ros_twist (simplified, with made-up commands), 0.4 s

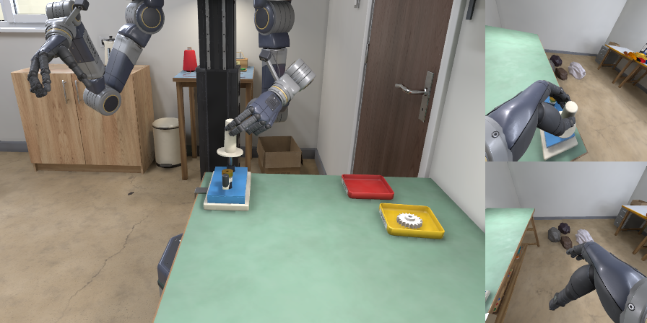R 498 -276 279, 27 49 -83, 92 -39 7, 96, tips 15 -12 123, 21 106 124, 4 106 125, -13 107 122, -28 104 102. L 428 115 164, -2 -77 -64, -100 3 0, 22, tips 16 -27 124, 24 -64 125, 8 -64 125, -10 -43 56, -22 -42 51. Base. Camera 1362 220 459, -92 -8 -38, -9 100 1

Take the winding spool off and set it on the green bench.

right_twist: {linear: {x: 0.000, y: 0.000, z: 0.000}, angular: {x: 0.00, y: 0.00, z: 0.00}}
right_gripper: {position: 0.096}
right_thumb: {thumb_x: 0.000, thumb_y: 0.000, thumb_z: 0.000}
right_index: {index_x: 0.000, index_y: 0.000, index_z: 0.000}
right_middle: {middle_x: 0.000, middle_y: 0.000, middle_z: 0.000}
right_ring: {ring_x: 0.000, ring_y: 0.000, ring_z: 0.000}
right_little: {little_x: 0.000, little_y: 0.000, little_z: 0.000}
left_twist: {linear: {x: 0.058, y: 0.068, z: 0.009}, angular: {x: 0.01, y: 0.01, z: 0.00}}
left_gripper: {position: 0.007}
left_thumb: {thumb_x: -0.002, thumb_y: 0.031, thumb_z: 0.023}
left_index: {index_x: 0.003, index_y: -0.019, index_z: 0.010}
left_middle: {middle_x: 0.001, middle_y: -0.016, middle_z: 0.011}
left_ring: {ring_x: 0.000, ring_y: 0.000, ring_z: 0.000}
left_little: {little_x: 0.000, little_y: 0.000, little_z: 0.000}
cmd_vel: {linear: {x: 0.000, y: 0.000}, angular: {z: 0.000}}
